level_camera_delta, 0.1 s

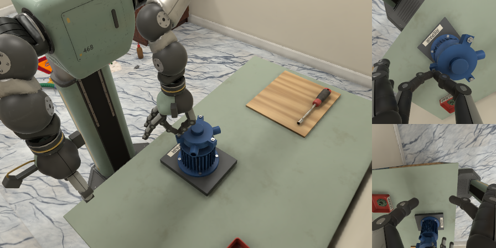R -268 526 316, 0 100 -1, -75 1 66, 59, tips 0 -39 137, 23 102 130, 0 37 139, -23 103 129. L -49 572 517, 1 100 -1, 100 -1 0, 0, tips 0 7 144, 23 -91 138, 0 -8 145, -23 -90 138. Base. Camera 761, -4 73 68, 100 5 0

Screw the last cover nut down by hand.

R500500500500500500501t500500500i500501499m500500500r500500500 L501501501500445500500t500497499i500501500m500502499r500500500 B500500500
